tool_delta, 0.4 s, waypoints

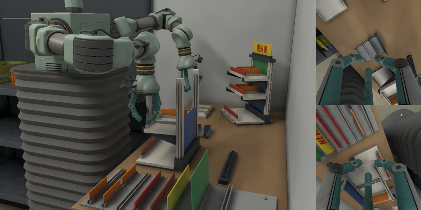R -36 320 1044, 2 100 -1, -21 2 98, 36, tips 0 -26 147, 22 13 146, -22 13 147. L 148 301 1452, 17 98 -7, 92 -18 -35, 36, tips 0 26 146, 23 -13 146, -22 -13 147. Base. Camera 1260, 0 25 97, 100 0 0

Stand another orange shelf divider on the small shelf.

R593410544499500442500t500499500i499500500m501500500 L499500500500500500501i500500500m500500500 B500500500
